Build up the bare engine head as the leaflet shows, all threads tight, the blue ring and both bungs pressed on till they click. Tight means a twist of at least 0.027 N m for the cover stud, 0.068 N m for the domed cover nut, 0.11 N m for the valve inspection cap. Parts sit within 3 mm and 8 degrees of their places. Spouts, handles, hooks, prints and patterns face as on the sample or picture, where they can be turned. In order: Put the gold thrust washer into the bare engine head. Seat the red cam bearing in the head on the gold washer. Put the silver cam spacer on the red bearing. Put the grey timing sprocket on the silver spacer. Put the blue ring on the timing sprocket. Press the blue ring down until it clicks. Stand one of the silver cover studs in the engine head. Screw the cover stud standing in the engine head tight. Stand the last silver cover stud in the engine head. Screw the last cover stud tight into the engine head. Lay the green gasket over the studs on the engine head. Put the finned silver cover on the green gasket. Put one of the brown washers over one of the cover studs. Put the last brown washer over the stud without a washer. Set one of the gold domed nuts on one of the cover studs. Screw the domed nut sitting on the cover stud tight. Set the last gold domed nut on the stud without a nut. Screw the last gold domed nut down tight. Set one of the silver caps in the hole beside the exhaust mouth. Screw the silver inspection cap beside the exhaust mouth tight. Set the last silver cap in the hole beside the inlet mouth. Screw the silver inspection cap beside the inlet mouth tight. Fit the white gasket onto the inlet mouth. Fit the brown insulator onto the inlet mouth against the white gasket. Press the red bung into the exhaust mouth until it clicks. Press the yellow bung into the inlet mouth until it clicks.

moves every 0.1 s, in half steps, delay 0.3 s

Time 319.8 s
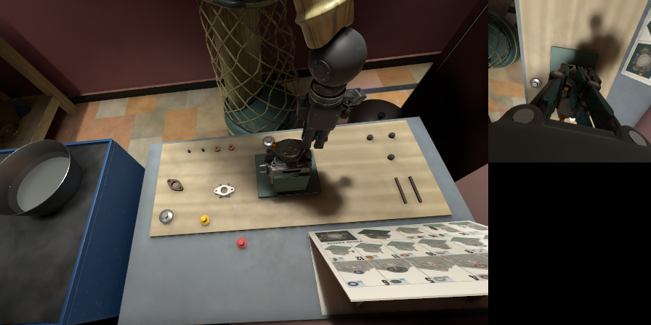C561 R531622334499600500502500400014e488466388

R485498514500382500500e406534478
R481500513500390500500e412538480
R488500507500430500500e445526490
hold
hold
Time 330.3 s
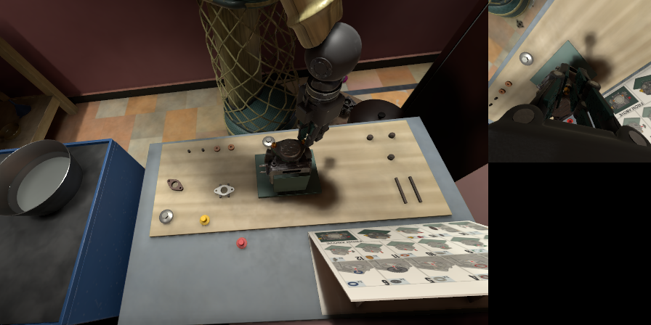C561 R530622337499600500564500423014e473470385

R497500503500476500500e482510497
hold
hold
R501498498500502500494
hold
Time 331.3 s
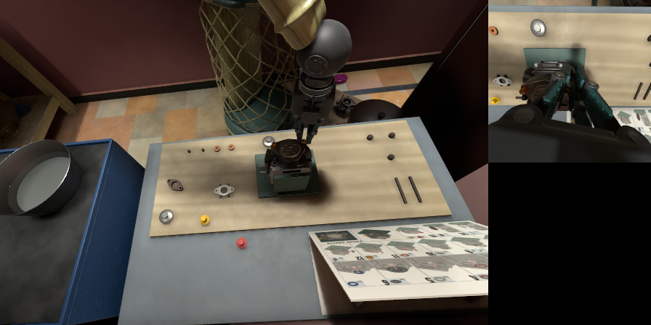C561 R527622339500600500597500477009e456477381

R507500496500552500500e541480508
R515500492500596500500
R517500486499618502500e592462519
R515500484499622502500e598464523
R510500480498622501500e595470524
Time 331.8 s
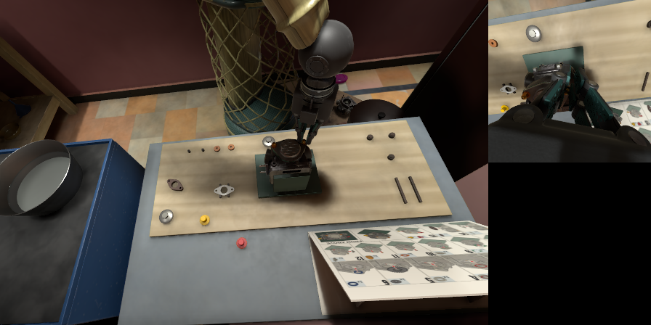C561 R529622339500600501589500454009e459475381

R504500478498620501500e589476524
R498498479498620501500e586480526
R496498480498612501500e580484524
R495498488498572501500e554490516
R497498495e527496508
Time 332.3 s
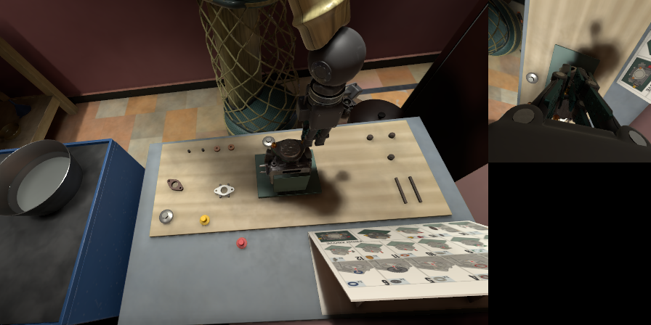C561 R531622334500600501497501400009e482468386

hold
hold
R500498500499500502505
hold
hold
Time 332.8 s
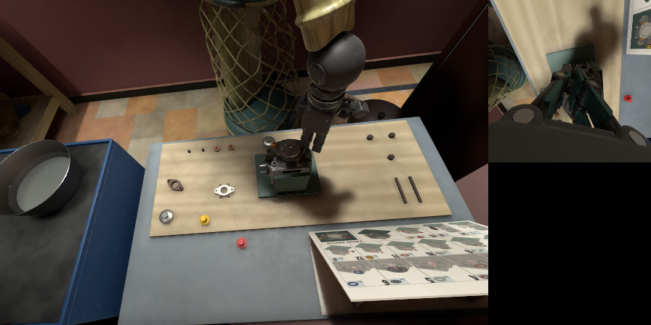C561 R531622332500600501456501410009e492466389

hold
R499500502498492499500
R501500511500450500500
R503500520500406500500e443510483
R500500521500384500500e430512481
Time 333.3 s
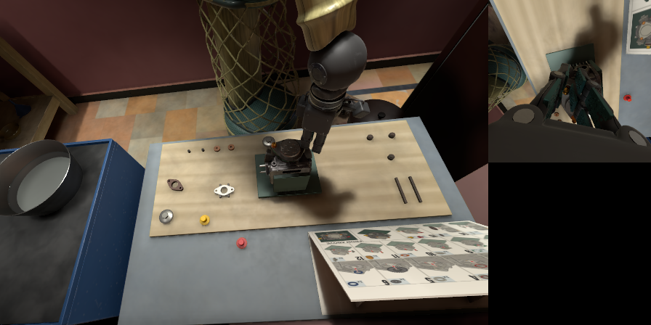C561 R531622332499600501456500410014e493466389

R498498520500380500500e422518481
R494500521500382500500e415524479
R488500519500382500500e408530479
R483498516500382500500e404534480
R482500511500388500500e413538483
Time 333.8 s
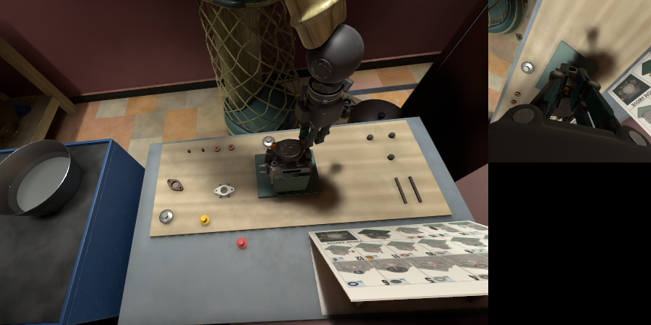C561 R531622336499600500545501411014e478469386

R490498505500430500500e447524488
Re483510495
hold
R501500498500500500500
hold
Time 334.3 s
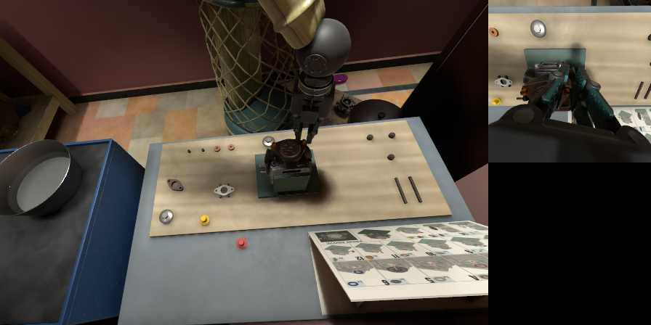C561 R527622340500600500597500477014e456477381

hold
R501500498500502500494
hold
hold
hold
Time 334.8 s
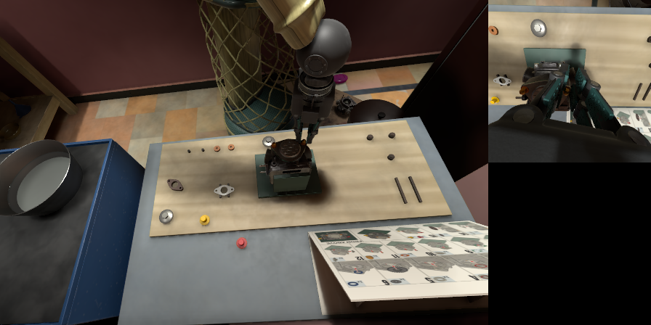C561 R527622340500600500597500478014e455477381

R500500500499510502500
R507500496499552502497e547478510
R515500492500596500500e578464517
R517500486500618500500e592462519
R513500483499622502500e596466522
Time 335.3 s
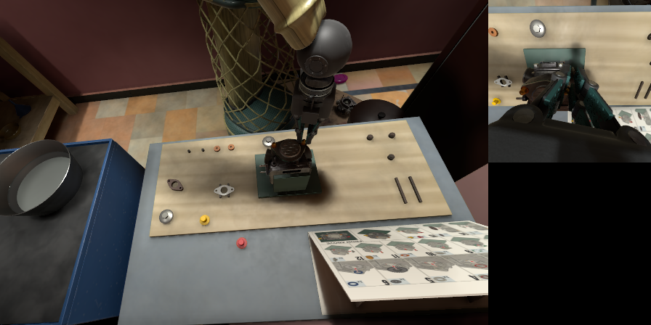C561 R528622339500600500596500471009e456477381

R508500479499622502500e593470524
R504500478498622501500e591476523
R498500479498622501500e589478524
R496500480498612501500e580484524
R496500486498572501500
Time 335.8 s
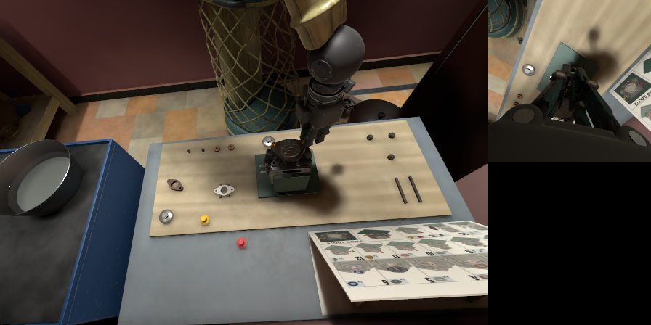C561 R531622335500600501520501402009e477469385

R497500495498528501500
hold
R500500500499500502500
hold
hold
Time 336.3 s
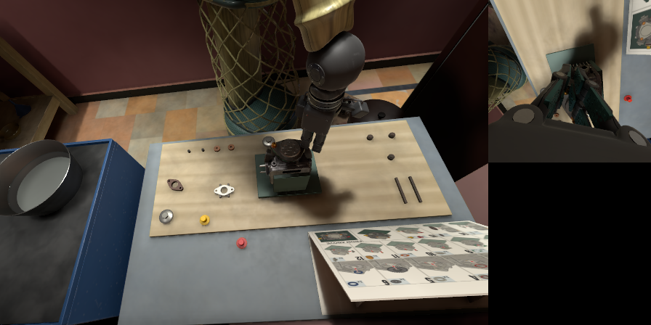C561 R531622332500600501455501411009e491466389

R500498500498500499505
hold
hold
hold
R499500502499490502500
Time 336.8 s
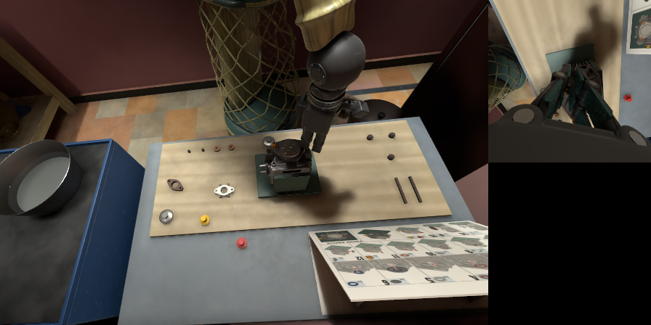C561 R531622332500600500455500411012e492466389

R502500509499450502500e473504492
R503500518500406500500e443510483
R499500523500384500500e425514480
R496500522500382500500e419520478
R494500521502382501500e413526478
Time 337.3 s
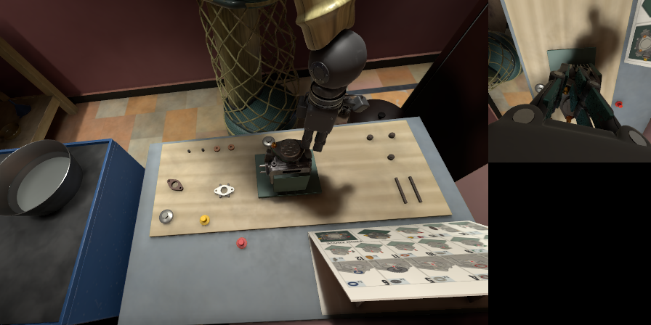C561 R531622333499600500480500402014e490466389

R490498520502382501500e410530479
R485498516500382500500e408534481
R482500511500390500500e414536481
R488500505500430500500e447526488
hold
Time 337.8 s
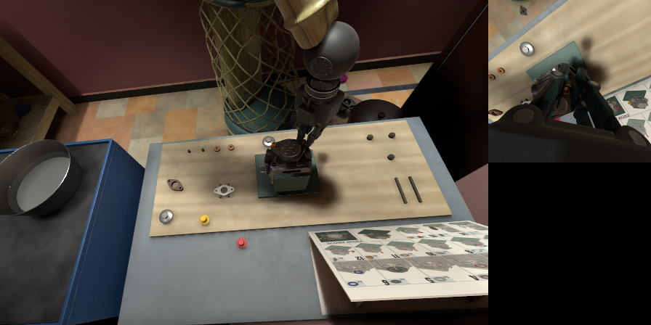C561 R529622338499600500579501439014e468472383

hold
hold
R501500498500500500494
hold
hold
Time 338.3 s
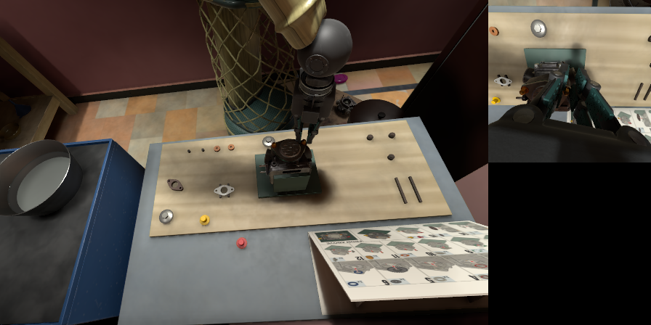C561 R527622340499600500597501477014e456477381

R499500498500502500497
hold
R500500500500502500497
R500500500500510500500
R507500496500552500500e541478508
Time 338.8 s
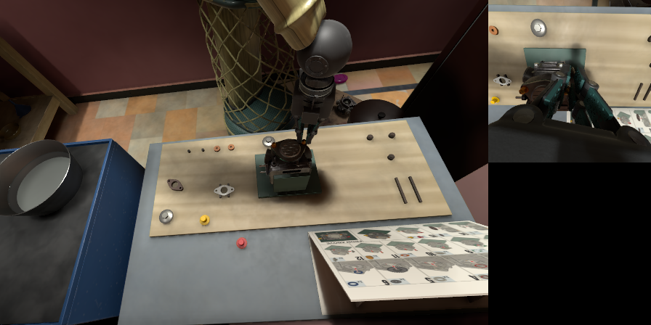C561 R527622339500600500597501477009e455478381

R515500492499596502500
R517500486499618502500e594462520
R513500483499622502500e596464522
R508500479498622499500e591470523
R504500478498622501500e589476524
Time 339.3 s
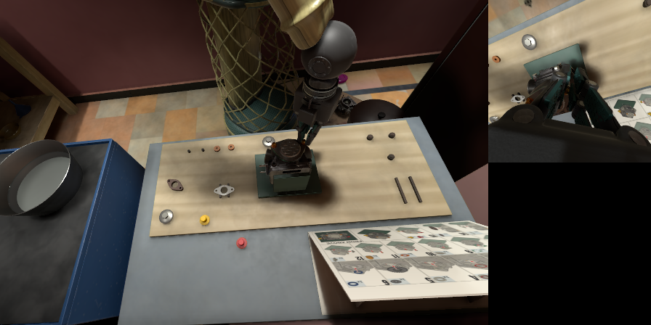C561 R530622338499600501576501436009e463474382

R498500479499622502500e587480524
R496500480499614502500e581484522
R495500488498572501500
R497500495
hold
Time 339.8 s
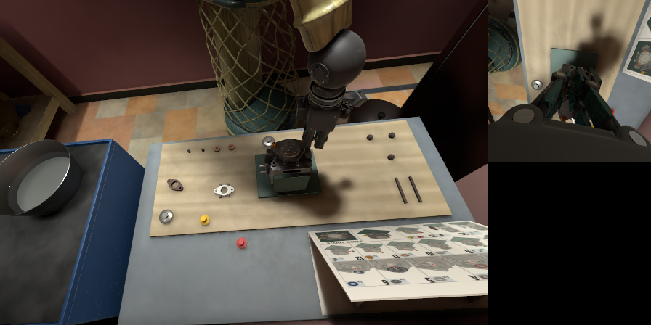C561 R531622333500600501476502403009e485467387

hold
R500500500499502502505
hold
hold
hold
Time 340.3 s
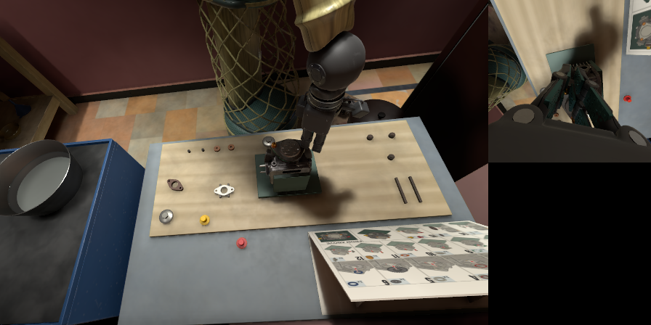C561 R531622332500600501456501410009e491466389

R499500504500478500500e469506491
R501500511500442500500e412520474
R501500517500416500500e378536462
R499498516498408499500
R497500516501408498500
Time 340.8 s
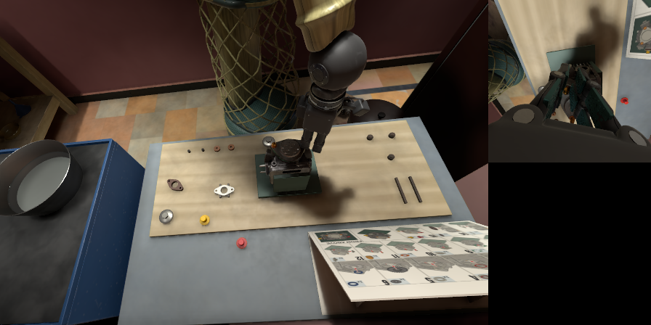C561 R531622332499600501467500406014e489467388

R499498516500408500500e428530483
R498498514500430500500e451522490
R498498508500466500500
hold
hold
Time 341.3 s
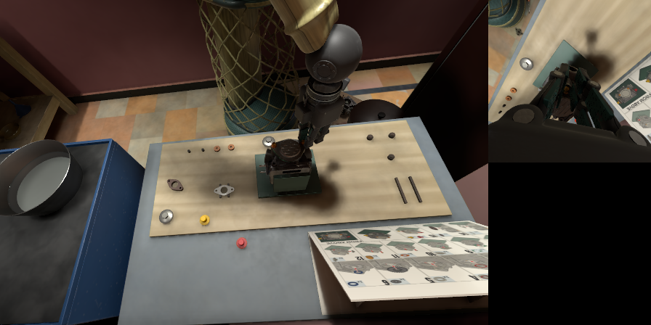C561 R530622336499600500548500413014e464475381

hold
hold
hold
hold
R501498502
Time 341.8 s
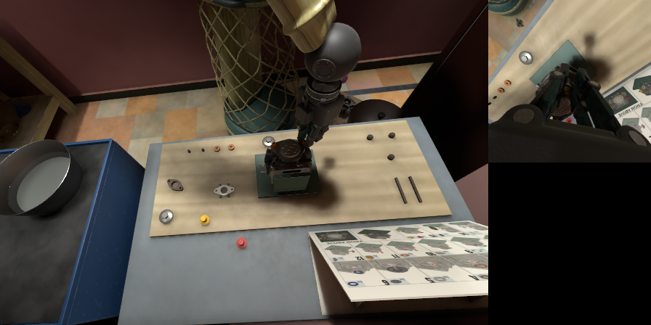C561 R530622337499600500556500417014e461476381

hold
hold
hold
R500500500500500500493
hold
hold
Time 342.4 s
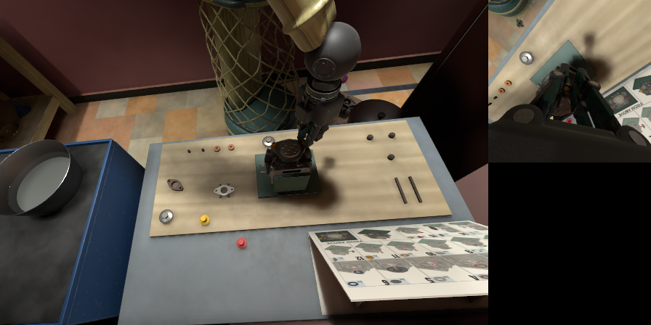C561 R530622337499600500555500417014e461476381

R501498502500500500496
hold
hold
R503498497500534500500
R505498491500570500500e547478510
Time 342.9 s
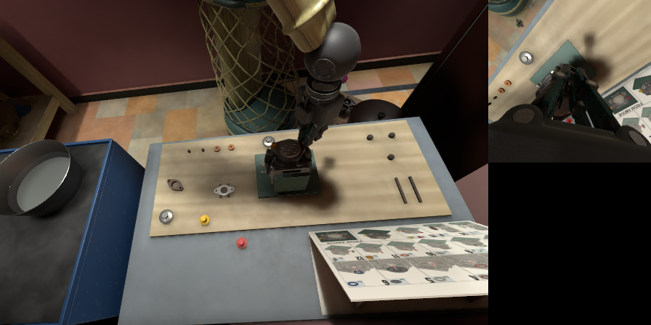C561 R530622337499600500555500417009e461476381

R505498489500582500500e561474514
R503500489499582502500e562476516
R502498488499584502500e558478515
R500498487498578501500e531490507
R498498493498548501500e508498502
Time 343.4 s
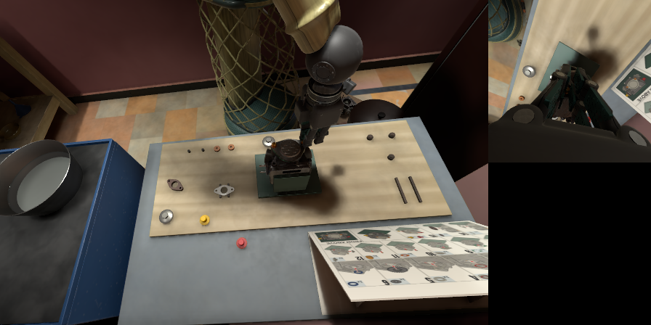C561 R531622335500600501518501402009e468473382

R499498498498518499500
hold
hold
hold
R500498500500500500510
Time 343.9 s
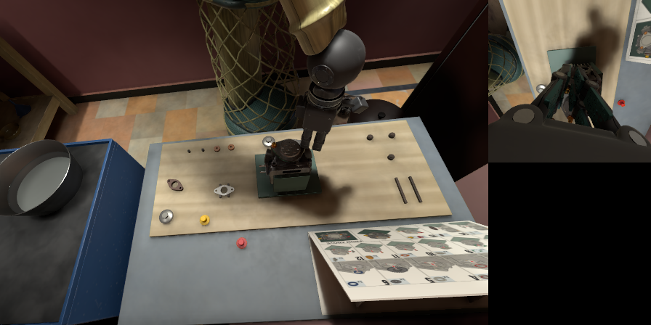C561 R531622333500600500466500406009e474471384

R500498500500500500505
hold
hold
R499500502500494500500
R502500509500462500500
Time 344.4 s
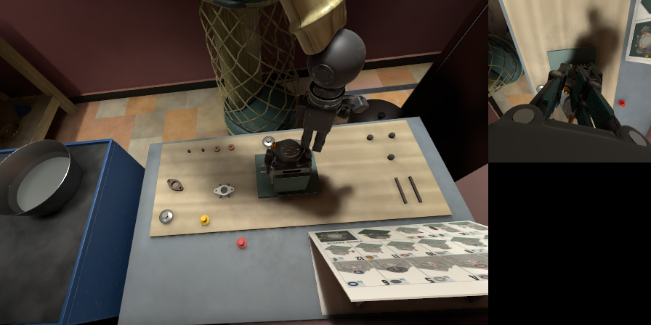C561 R531622332500600500466500406014e474471384

R502500515500426500500e456518487
R499500516500410500500e448522486
R497498516500408500500e442526485
R497498516500408500500e438530486
R495500515500414500500e443530487
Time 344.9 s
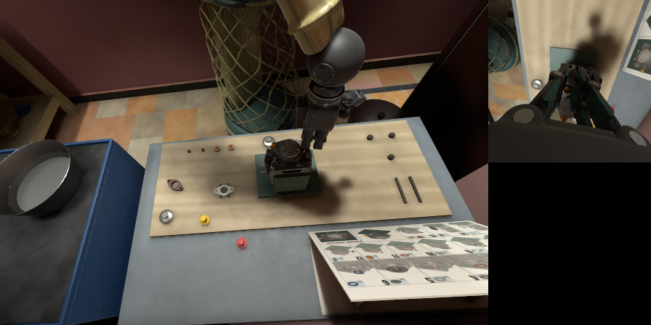C561 R531622334500600500494500400014e469473382

R495500509500448500500
R499498504500482500500
hold
hold
R501500502500500500492
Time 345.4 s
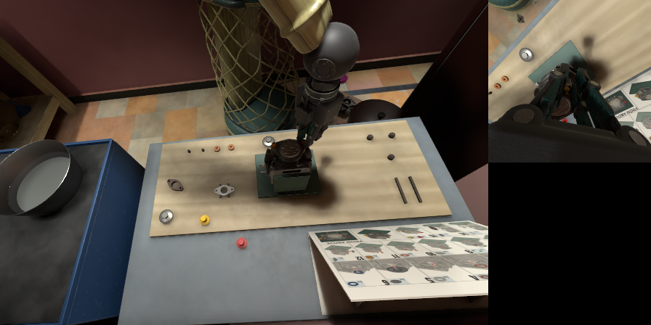C561 R530622337500600500563500423014e455480379

R500500500
hold
hold
R499500502500502500496
hold
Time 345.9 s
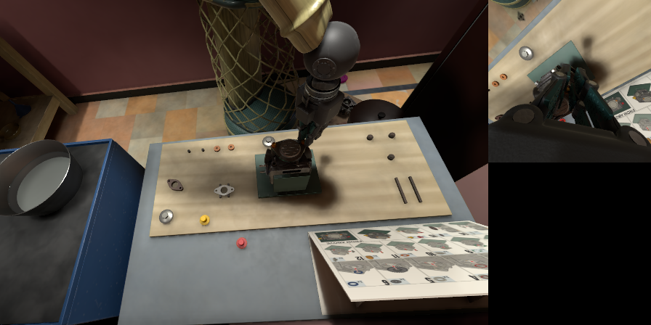C561 R530622337500600500565500424010e455480379

hold
R504500495500544500500
R506500487500588500500e557472511
R506500485499604502500e573464515
R505500485499598502500e570468517
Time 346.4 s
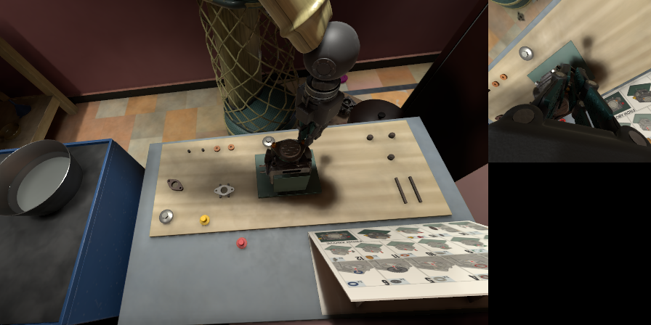C561 R530622337500600500562500421010e455480379

R501500490500560500500
R499498498498522499500
hold
hold
R499498502500498500510
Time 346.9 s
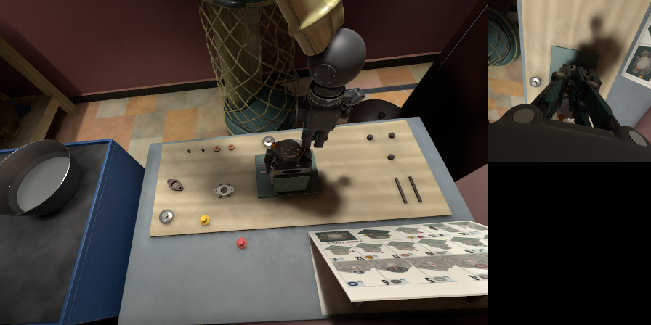C561 R531622334499600501492501400009e469474382

R499498502500498500505
hold
hold
R501500502499492502500
R500500508500450500500
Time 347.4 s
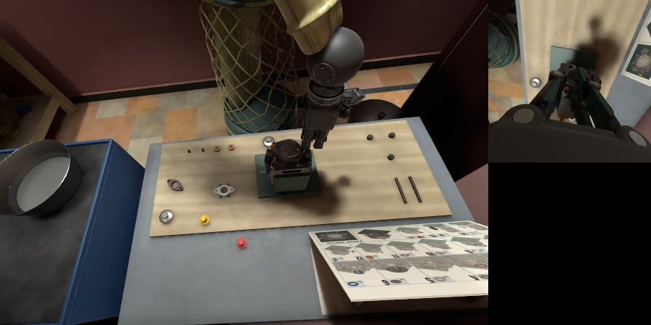C561 R531622334500600500492500400014e469473382

R499500516500416500500e444526485
R497498511500436500500e465516492
hold
hold
hold
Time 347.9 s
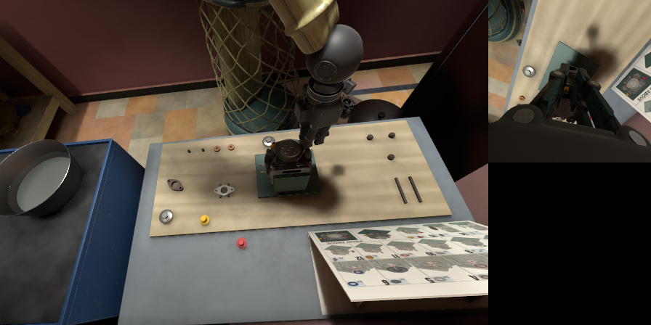C561 R530622336499600500531500405014e463476381

R501498502
hold
R498502499
R500502500
hold
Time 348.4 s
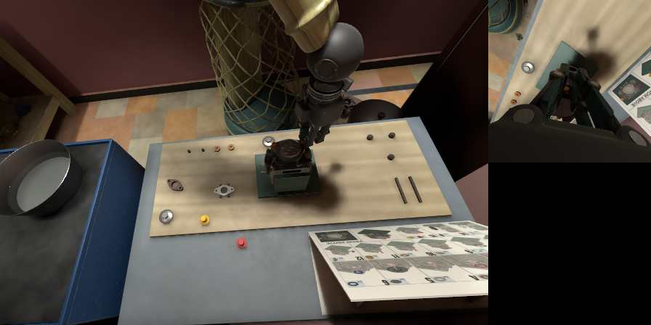C561 R531622336499600500535500406014e462477380

hold
hold
hold
R500500500500500500492
hold
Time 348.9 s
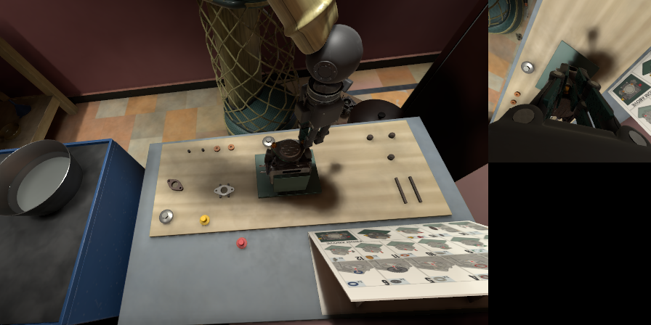C561 R531623336499600500535500406014e462477380

hold
hold
hold
hold
R501500496500528500500
R503500490500558500500
